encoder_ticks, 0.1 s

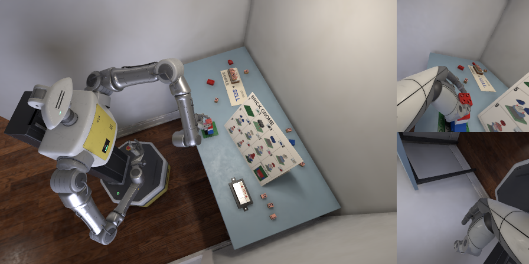R joints 6 36 -74 108 -76 33 -125, 141 90 719, -55 76 34, 21 52 -83, 26, tips 14 21 134, 16 81 135, 7 47 80, -11 44 71. L joints 108 27 -119 95 -104 97 37, 626 177 891, 75 28 -60, 36 -93 2, 13, tips 15 -30 133, 21 -71 135, 7 -49 67, -11 -46 60. Torso joints 621. Base. Camera 670 -359 1959, -8 40 -91, 100 9 -5
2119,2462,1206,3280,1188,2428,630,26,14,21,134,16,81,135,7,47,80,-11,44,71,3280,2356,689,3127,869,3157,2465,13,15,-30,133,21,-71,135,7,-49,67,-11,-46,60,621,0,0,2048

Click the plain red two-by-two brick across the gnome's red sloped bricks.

2120,2463,1206,3281,1188,2428,632,26,14,21,134,16,81,135,6,47,80,-11,44,71,3272,2352,686,3122,865,3151,2461,1,20,-63,120,22,-38,120,7,-48,68,-11,-46,60,620,0,0,2048
